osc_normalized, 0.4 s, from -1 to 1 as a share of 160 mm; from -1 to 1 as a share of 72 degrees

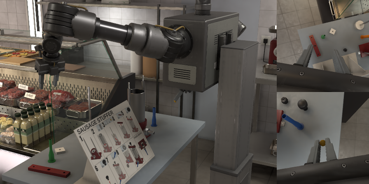R 403 -482 137, 50 22 -84, 40 -92 0, 14. L 574 360 399, 36 -15 -92, -36 -93 1, 50. Base. Camera -587 1459 842, 52 -80 -29, -84 -54 0

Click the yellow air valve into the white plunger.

[0.000, 0.000, 0.000, 0.000, 0.000, 0.000, 0.99, 0.188, -0.603, -0.137, -0.014, -0.017, -0.164, 0.10, 0.000, 0.000, 0.000]
